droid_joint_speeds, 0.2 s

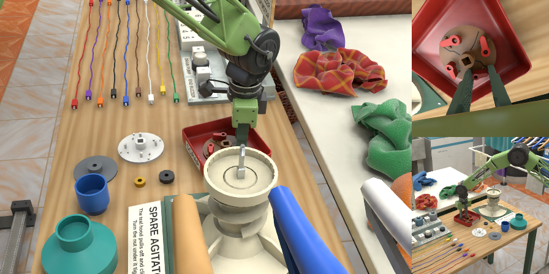R joints -4 54 79 0 47 43, 1010 66 14, 0 0 -100, 63 78 0, 30. Torso joints 530. Camera 480 -495 665, 47 61 -64, 79 -61 1

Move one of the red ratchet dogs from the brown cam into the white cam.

[-0.04, -0.13, 0.07, 0.00, 0.06, 0.04, 0.76, -0.001]
